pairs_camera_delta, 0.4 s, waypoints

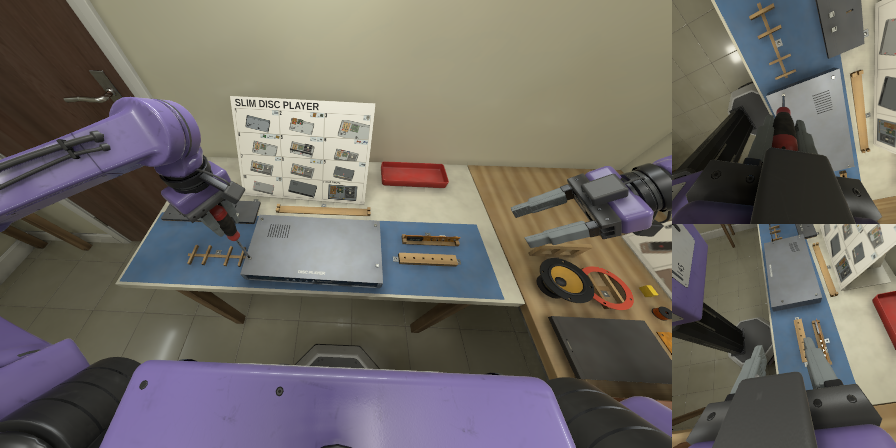R 344 2 402, -70 36 61, 7 -82 57, 55. L -232 -3 467, 0 57 82, 58 -67 46, 30. Base. Head 2 55. Camera 589, 0 -57 -82

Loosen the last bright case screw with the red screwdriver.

R: position x=+0 y=+0 z=+0 rotation rx=+0.2 ry=+0.1 rz=-0.2 | L: position x=+5 y=-1 z=-2 rotation rx=+0.1 ry=+34.3 rz=+49.8 grip=-30 | base forward=+0 left=+0 turn_left=+0.0 | head pan=-0.2 tilt=+0.0
